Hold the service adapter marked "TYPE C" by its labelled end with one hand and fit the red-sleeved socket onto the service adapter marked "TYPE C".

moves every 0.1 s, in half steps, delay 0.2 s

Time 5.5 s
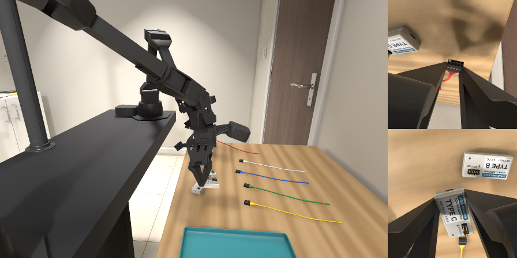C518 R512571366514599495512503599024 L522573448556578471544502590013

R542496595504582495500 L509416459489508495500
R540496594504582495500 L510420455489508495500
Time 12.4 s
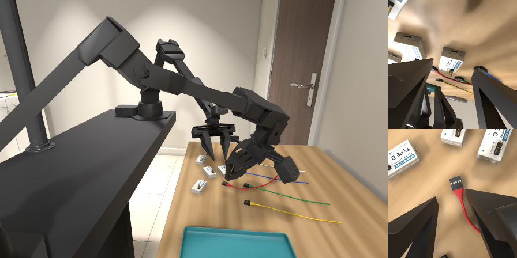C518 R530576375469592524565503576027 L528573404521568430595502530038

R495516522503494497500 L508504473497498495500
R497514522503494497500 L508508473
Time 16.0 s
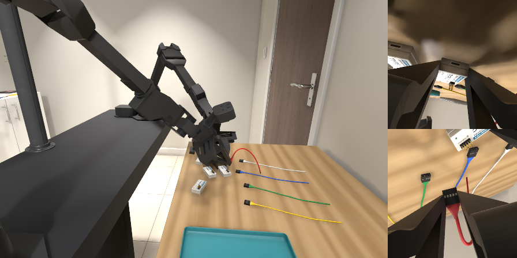C518 R529565387573564525486478597012 L528579399522567430595501531024

R495522544487480469500
R496520532
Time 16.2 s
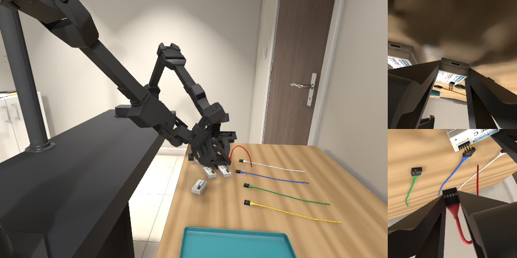C518 R528566390579554528474489596012 L528579399522567430595501531024

R499510523
R503496518
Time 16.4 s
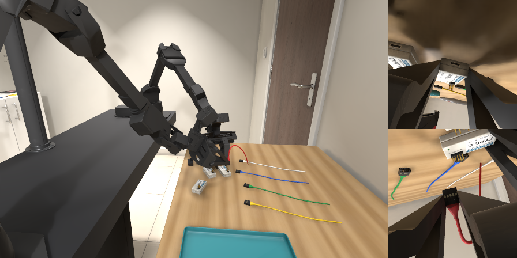C518 R527569393582548531466497594012 L528579399522567430595501531024

hold
hold
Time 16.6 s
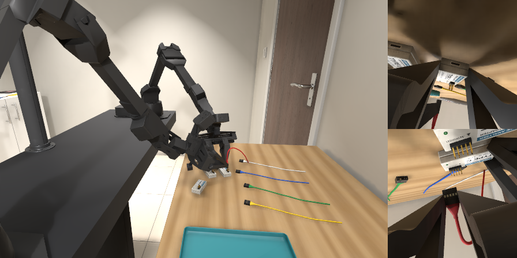C518 R527572395583547531465499594012 L528579399522567430595501531024

R512488514501500504500
R517490518499500510500
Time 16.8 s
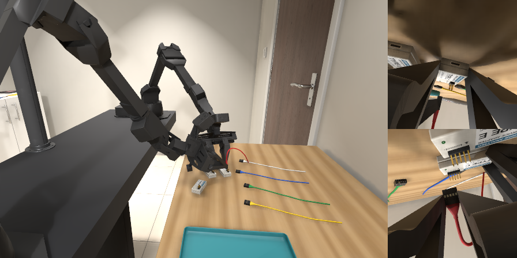C518 R526572395583547531465500594012 L528579399522567430595501531024

R519492519497500516500
R520492517499500516500
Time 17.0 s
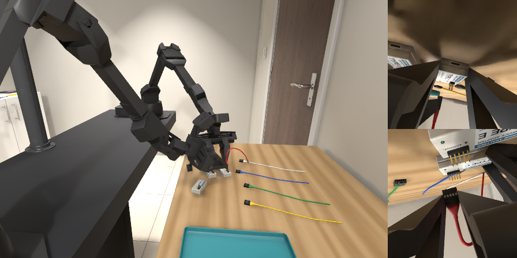C518 R527572395583547531465500594012 L529579399522567430595501531024

R516490515500500513500
R513486512501500509500
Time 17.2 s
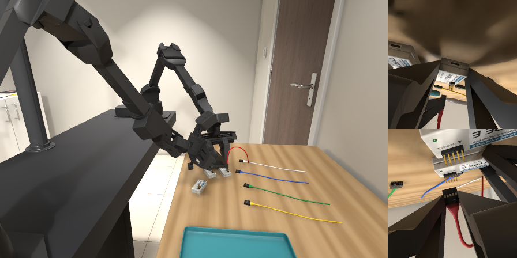C518 R527573396580551531464500593012 L528579399522567430595501531024

R511486512
R510484509
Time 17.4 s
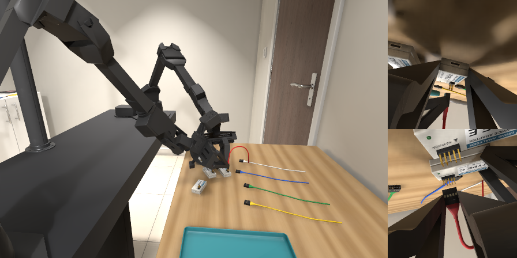C518 R528573397578554530464500593012 L529579399522567430595501531024

hold
hold
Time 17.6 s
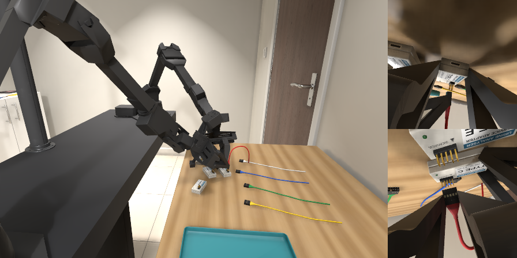C518 R528573397576557530464500593012 L529579399522567430595501531024

R505486504505500489500
R501490503508500481500
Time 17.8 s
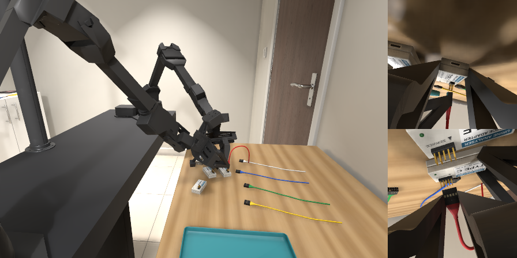C518 R529573397576558530464499593012 L529579399522567430595501531024

R500492500507500479500
R496496501504498480500
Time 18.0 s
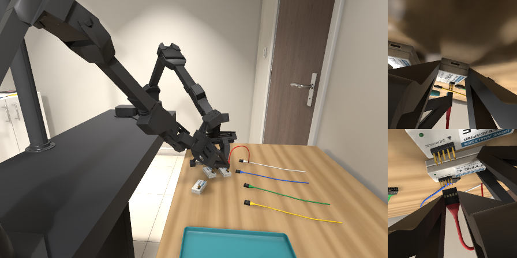C518 R529573398577557530464499593012 L529579399522567430595501531024

hold
hold
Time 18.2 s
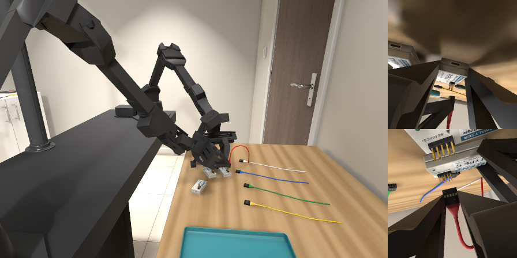C518 R529573397580552531465498594012 L529579399522567430595501531024

R497494501
hold
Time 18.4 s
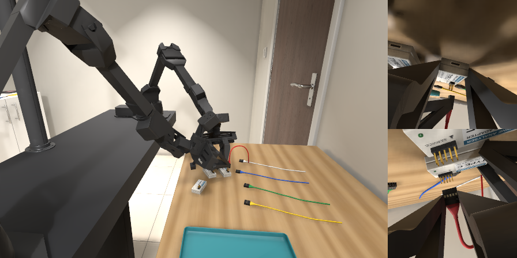C518 R529573397582548532465499594012 L529579399522567430595501531024

hold
R497494501501500498500
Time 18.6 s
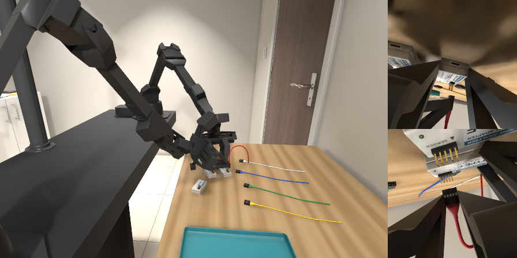C518 R529573397582548532464499593012 L529579399522567430595501531024

R496494499
hold
R496494499499500497500
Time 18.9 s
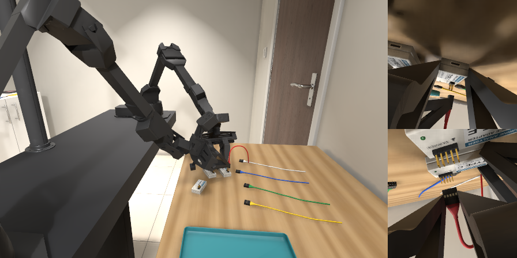C518 R529573397582548532464500593012 L529579399522567430595501531024

hold
hold
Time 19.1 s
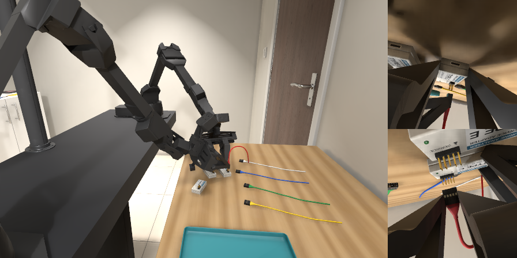C518 R528573397582548532464500593012 L529579399522567430595501531024

hold
R499492502
